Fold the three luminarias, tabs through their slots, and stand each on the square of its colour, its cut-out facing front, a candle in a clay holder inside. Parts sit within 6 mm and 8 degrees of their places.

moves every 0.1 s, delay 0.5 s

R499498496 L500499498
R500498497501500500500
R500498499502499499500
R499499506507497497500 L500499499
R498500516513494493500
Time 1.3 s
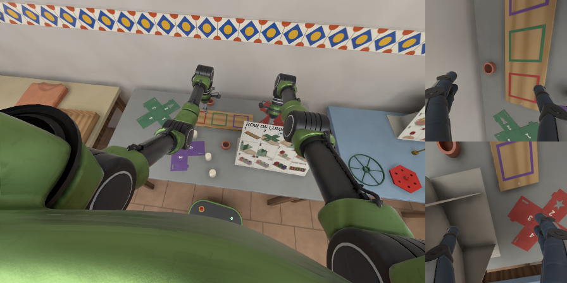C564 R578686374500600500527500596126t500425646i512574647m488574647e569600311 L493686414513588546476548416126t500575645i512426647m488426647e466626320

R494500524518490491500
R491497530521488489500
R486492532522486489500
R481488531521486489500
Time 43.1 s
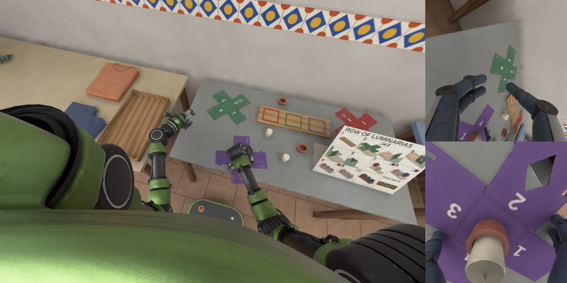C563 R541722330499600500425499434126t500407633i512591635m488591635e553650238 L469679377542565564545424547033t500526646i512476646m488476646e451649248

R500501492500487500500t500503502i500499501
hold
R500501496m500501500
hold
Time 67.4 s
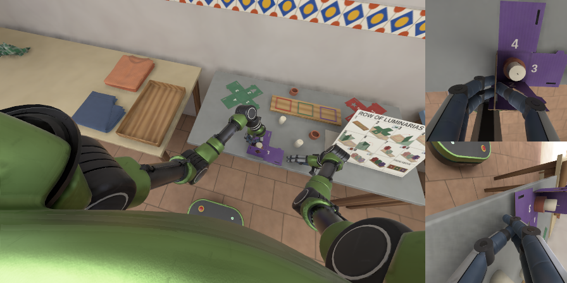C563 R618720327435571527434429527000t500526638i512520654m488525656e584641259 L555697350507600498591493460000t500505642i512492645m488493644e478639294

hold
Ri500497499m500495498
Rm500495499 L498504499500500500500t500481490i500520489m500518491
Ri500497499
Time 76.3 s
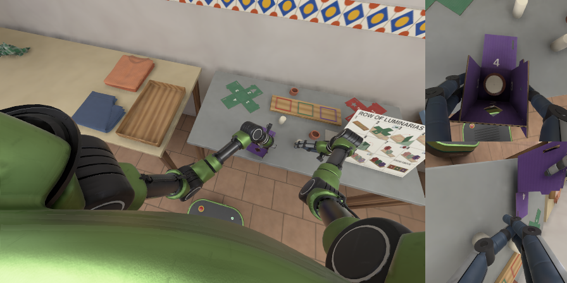C563 R624703341439571535438430535000t500526638i512520654m488524656e589636266 L568693347523590538585500448086t500552645i512448647m488448647e473645280

L497497502500524500500
R498501499m500495499 L497496502499524500500
R496507500i500496499 L497497501499524500500
R494514500m500495499 L497497501500525500500
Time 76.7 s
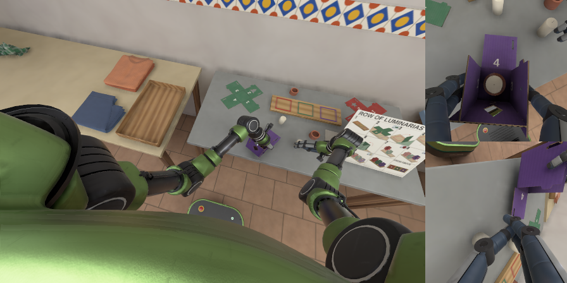C563 R624703341439571535438430535000t500526638i512521655m488524656e589636266 L567692347534590529564500423086t500552645i512448647m488448647e475643285

R492522500t500507495 L497497502500525500500
R491527499i500496499 L497496502500524500500
R490529499t500507495i500496498m500495500 L497496502500522500500
R490528499 L498497501500519500500
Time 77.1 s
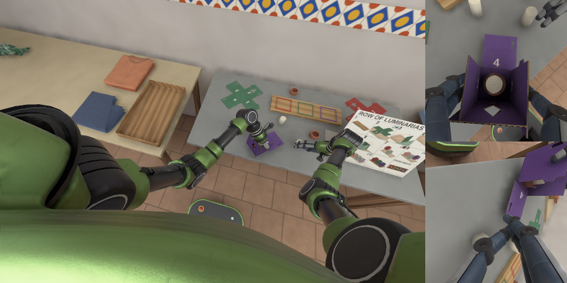C563 R624704341439571535438430535000t500525638i512521655m488523656e589636266 L567692348541590517540500408086t500552645i512448647m488448647e478640291

R491524499 L498497500500515501500
R493517499 L498498500500510501500
R496509499i500496500
Rt500506494 L499498500500502500500
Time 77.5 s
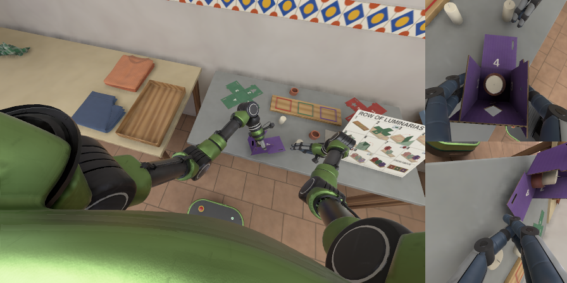C563 R621712341438571534438429535000t500526638i512521655m488524656e589635267 L567691348544590505512500401086t500552645i512448647m488448647e482635298

Ri500496501m500494499
hold
Rt500507494 L498499499
Rm500495499
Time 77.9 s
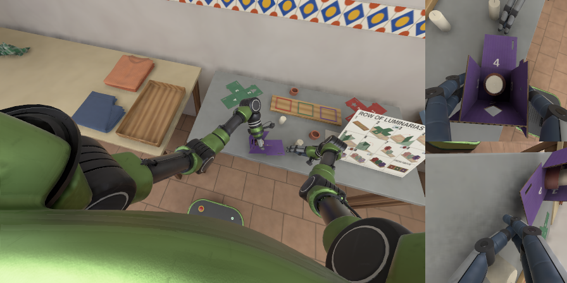C563 R619719341438571535438429535000t500526638i512520654m488525656e589634268 L566691349544590499498500400086t500552645i512448647m488448647e485632301

Ri500496499
R498498499
Rt500508495m500495498 L498499499
Ri500496499
Rt500507495m500495499
Ri500496498m500494500 L498499499
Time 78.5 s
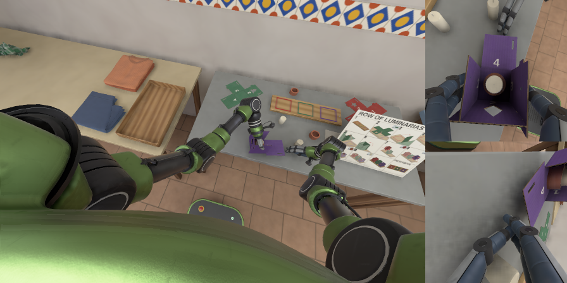C563 R619720341439571535438430535000t500525638i512520655m488523656e589634268 L566691349544590499498500400086t500552645i512448647m488448647e485632302

hold
Rt500506496m500494500
Rt500506495i500496499
R494498500i500496500
R487499500
R479499500t500506494i500496501
R474500500m500494499
